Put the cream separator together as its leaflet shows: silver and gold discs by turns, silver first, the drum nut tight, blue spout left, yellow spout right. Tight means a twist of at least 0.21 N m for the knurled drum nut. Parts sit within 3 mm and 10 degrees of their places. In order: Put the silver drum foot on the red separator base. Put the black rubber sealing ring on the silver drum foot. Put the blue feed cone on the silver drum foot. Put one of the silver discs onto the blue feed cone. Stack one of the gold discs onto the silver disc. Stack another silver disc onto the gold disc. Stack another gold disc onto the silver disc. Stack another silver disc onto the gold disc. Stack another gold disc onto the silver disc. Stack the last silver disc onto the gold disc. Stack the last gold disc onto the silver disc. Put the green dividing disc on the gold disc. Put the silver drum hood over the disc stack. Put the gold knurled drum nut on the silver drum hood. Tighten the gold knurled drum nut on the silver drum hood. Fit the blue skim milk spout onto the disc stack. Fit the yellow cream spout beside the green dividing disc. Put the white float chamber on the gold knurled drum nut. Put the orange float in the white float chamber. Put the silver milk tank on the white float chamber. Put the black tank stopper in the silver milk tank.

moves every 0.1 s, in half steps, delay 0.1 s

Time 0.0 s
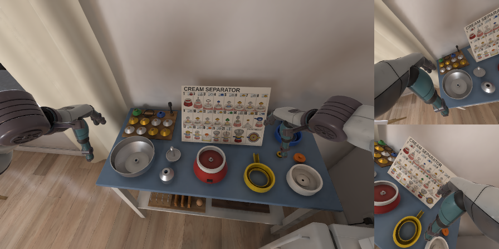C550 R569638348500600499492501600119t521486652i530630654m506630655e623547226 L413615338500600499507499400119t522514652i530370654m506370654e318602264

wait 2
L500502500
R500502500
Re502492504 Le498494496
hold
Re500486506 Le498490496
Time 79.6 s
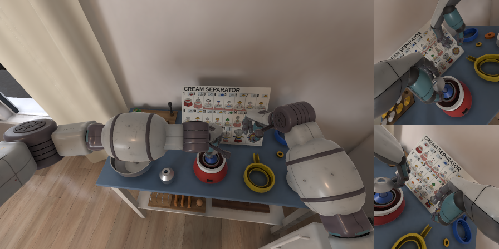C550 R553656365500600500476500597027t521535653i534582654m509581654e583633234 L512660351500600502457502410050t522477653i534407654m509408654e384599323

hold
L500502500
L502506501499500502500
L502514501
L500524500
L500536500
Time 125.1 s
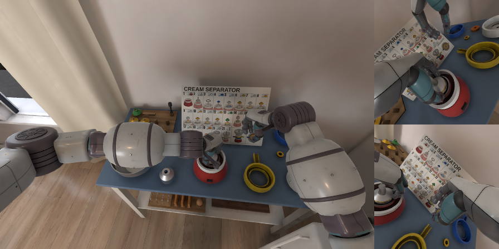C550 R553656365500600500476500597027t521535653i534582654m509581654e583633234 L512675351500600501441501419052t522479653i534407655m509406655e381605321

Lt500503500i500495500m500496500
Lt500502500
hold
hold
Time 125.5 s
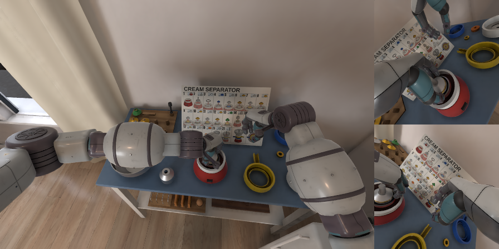C550 R553656365500600500476500597027t521535653i534582654m509581654e583633234 L512675351500600501441501419060t522482653i534402655m509402655e381605321

hold
L500496500
L500484500
L499470502500498500500
L488460511500496500500
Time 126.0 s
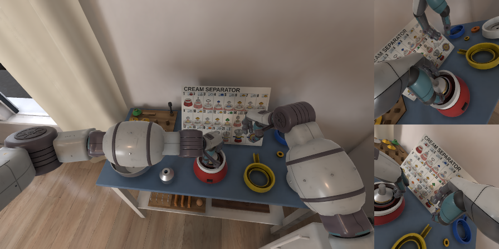C550 R553656365500600500476500597027t521535653i534582654m509581654e583633234 L512671351500600502442501419060t522482653i534402655m509402655e381604321

L475460523500492500500e478476507
L452480543500486500500e463482503
L432502560500482500500e452494498
L421516566500478500500e447504494
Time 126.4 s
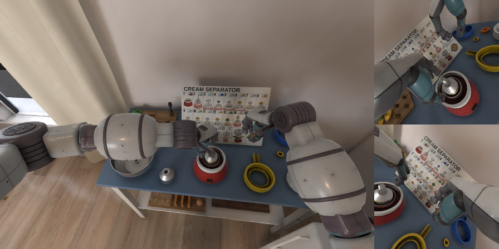C550 R553656365500600500476500597027t521535653i534582654m509581654e583633234 L502667359500600502450502414060t522482653i534402655m509402655e374601322

L420516568500478500500e448502492
L420514568500478500500e451500492
L421514569500478500500e455500490
L422516568500478500500e460502491
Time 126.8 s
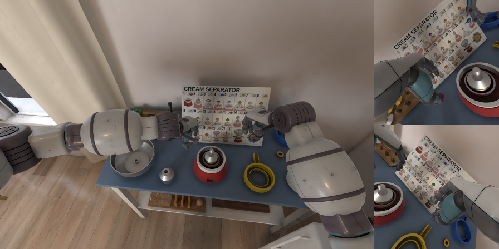C550 R553656365500600500476500597027t521535653i534582654m509581654e583633234 L485670374500600501465501406060t522482653i534402655m509402655e363601320

L421514569500478500500e463500491
L421516566500478500500e465502491
L420514568502476501500e470498492
L420514568502476501500e473498492
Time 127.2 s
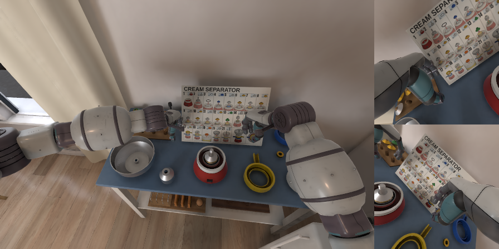C550 R553656365500600500476500597027t521535653i534582654m509581654e583633234 L467673388500600501481501402060t522482653i534402655m509402655e356601318

L422514568503478500500e475500492
L422514568501478498500e480500493
L420516568500478500500e484500494
L420514568502478501500e487500497
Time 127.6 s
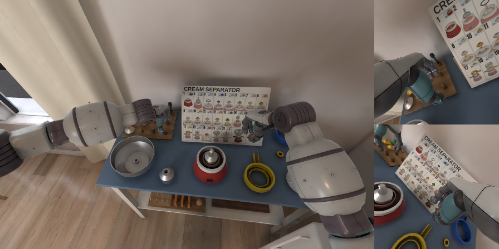C550 R553656365500600500476500597027t521535653i534582654m509581654e583633234 L450677403500600501498501400060t522482653i534402655m509402655e351601316

L422514568502478501500e491500498
L422514568502478501500e496500499
L422514568500478500500e498498499
L424516563501478498500e503500500
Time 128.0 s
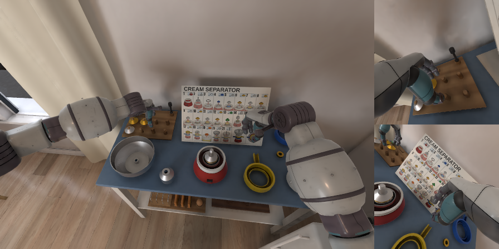C550 R553656365500600500476500597027t521535653i534582654m509581654e583633234 L433680417500600501514501401060t522482653i534402655m509402655e350601316

L432518557503480500500e507502501
L455522540502488501500
L477526520502494501500
L493516508
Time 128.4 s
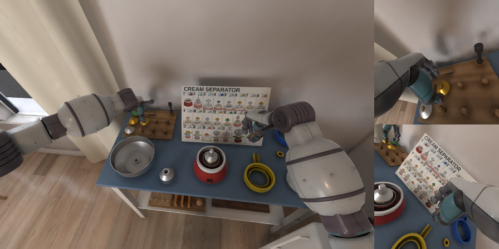C550 R553656365500600500476500597027t521535653i534582654m509581654e583633234 L422684426500600500524500403060t522482653i534402655m509402655e352601316

L499504502
hold
hold
hold
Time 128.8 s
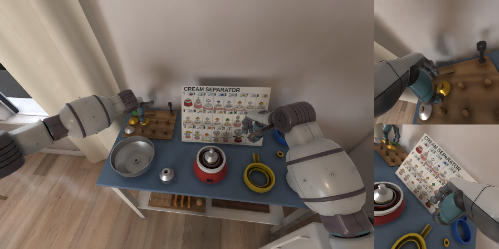C550 R553656365500600500476500597027t521535653i534582654m509581654e583633234 L421685426500600502525502403060t522482653i534402655m509402655e352602316

hold
hold
L503512500
L503526500
L502538501
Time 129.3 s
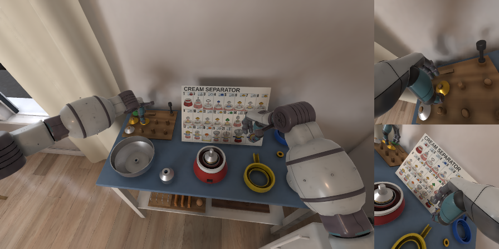C550 R553656365500600500476500597027t521535653i534582654m509581654e583633234 L422688426500600501525501403060t522482653i534402655m509402655e354603316

L499540502
L500538500
L501528498
L501514498
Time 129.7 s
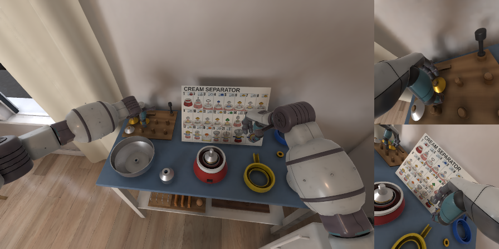C550 R553656365500600500476500597027t521535653i534582654m509581654e583633234 L422695426500600501524501403060t522482653i534402655m509402655e356607315

L500506500
hold
hold
hold
hold
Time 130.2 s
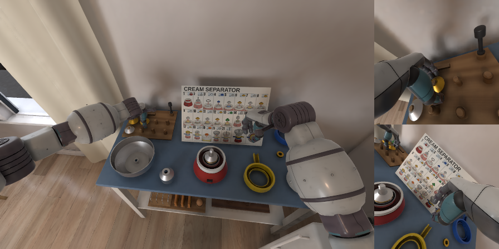C550 R553656365500600500476500597027t521535653i534582654m509581654e583633234 L422696426500600502525502403060t522482653i534402655m509402655e357608315

hold
Lt500495500i500504500m500504500
Lt500494500i500506500m500506500
hold
Lt500496500i500505500m500505500
Lt500498499i500502499m500501499
Lt500497499m500501499
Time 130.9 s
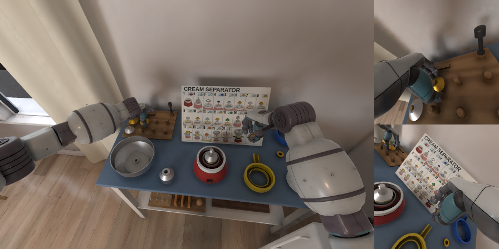C550 R553656365500600500476500597027t521535653i534582654m509581654e583633234 L422696426500600502525502403050t522478653i534407655m509408655e357608315

L500492500e496490505
L500476500
L505458494t500497500
L520450483
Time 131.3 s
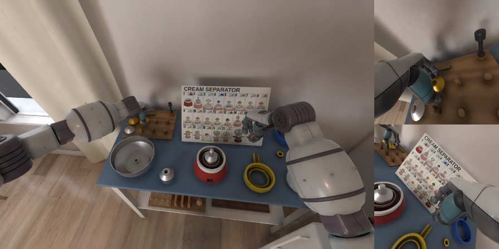C550 R553656365500600500475500597027t521535653i534582654m509581654e583633234 L422692426499600502525502403050t522478653i534407654m509407654e355605315

L540454466500504500500
L562464448500508500500e492490503
L574474437497508500500e499494504
L579474434497508500500e507496504
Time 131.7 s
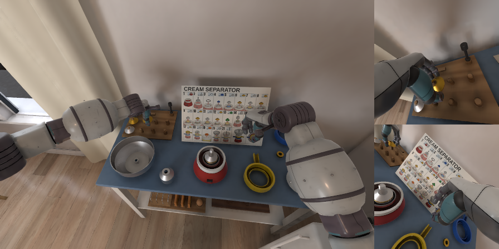C550 R553656365500600500476500597027t521535653i534582654m509581654e583633234 L434683416500600502521502402050t522478653i534407654m509407654e353603316

L579474431499510502500e511498502
L579470431500510500500e514498505
L579474431497510500500e520500507
L578476432497508500500e526502507
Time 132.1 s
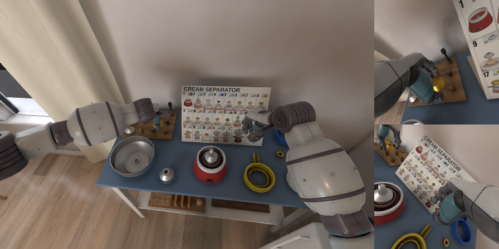C550 R553656365500600500476500597027t521535653i534582654m509581654e583633234 L451677401500600502514502401050t522478653i534407654m509407654e355603317

L581472435500508500500e530500508
L580474432500510500500e533500508
L579476431497510500500e537502509
L578472432497508500500e542500510
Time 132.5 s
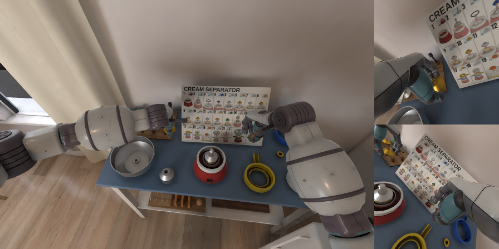C550 R553656365500600500476500597027t521535653i534582654m509581654e583633234 L468671387500600502507502400050t522478653i534407654m509407654e362604318

L578472432499508502500e545500510
L580472432500510500500e547500509
L579472434500510500500e552498508
L578474432499508502500e554498508
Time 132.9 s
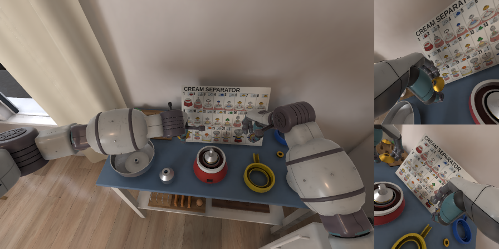C550 R553656365500600500476500597027t521535653i534582654m509581654e583633234 L485665373500600502500502400050t522478653i534407654m509407654e372604320

L579474431497508500500e559498506
L579476431497510500500e560500504
L576472434500510500500e561498503
L572476435500508500500e560498502
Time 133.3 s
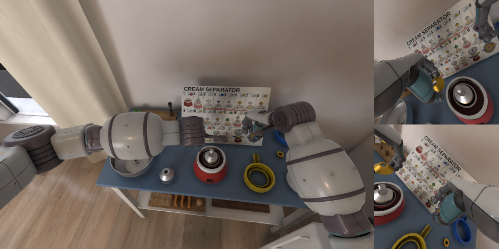C550 R553656365500600500476500597027t521535653i534582654m509581654e583633234 L502660358500600502494502400050t522478653i534407654m509407654e385603322

L557488449500506500500
L538506469
L519516485497502500500
L507510495498502499500
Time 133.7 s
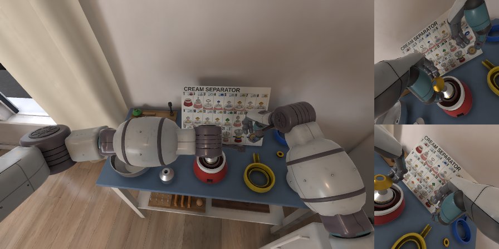C550 R553656365500600500476500597027t521535653i534582654m509581654e583633234 L512660351500600501491501400050t522478653i534407654m509407654e393605321

hold
hold
hold
hold
hold
